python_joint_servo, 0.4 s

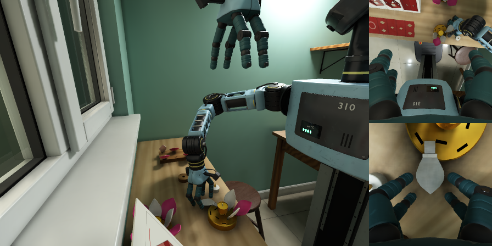R joints 76 53 -98 105 -94 70 -164, 419 -186 23, -10 14 -98, 81 59 0, 51, tips 19 -33 131, 19 33 131, -19 32 131, -19 -33 131. L joints 155 -11 -134 47 -11 108 -47, 411 -28 512, 0 0 -100, 0 -100 0, 112, tips 19 66 131, 19 -66 131, -19 -66 131, -19 66 131. Torso joints 656. Base. Camera 631 314 498, -27 -92 -30, -96 29 -3
right.servo_j([1.323, 0.926, -1.717, 1.841, -1.643, 1.228, -2.862])
right.gripper.move(0.051)
right.move_thumb(0.019, -0.033, 0.131)
right.move_index(0.019, 0.033, 0.131)
right.move_middle(-0.019, 0.032, 0.131)
right.move_ring(-0.019, -0.033, 0.131)
left.servo_j([2.706, -0.200, -2.333, 0.816, -0.191, 1.877, -0.818])
left.gripper.move(0.112)
left.move_thumb(0.019, 0.066, 0.131)
left.move_index(0.019, -0.066, 0.131)
left.move_middle(-0.019, -0.066, 0.131)
left.move_ring(-0.019, 0.066, 0.131)
torso.move(0.656)
base.move(0.000, 0.000, 0.000)

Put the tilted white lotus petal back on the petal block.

right.servo_j([1.320, 0.926, -1.718, 1.840, -1.647, 1.222, -2.861])
right.gripper.move(0.028)
right.move_thumb(0.019, -0.021, 0.131)
right.move_index(0.019, 0.021, 0.131)
right.move_middle(-0.019, 0.021, 0.131)
right.move_ring(-0.019, -0.021, 0.131)
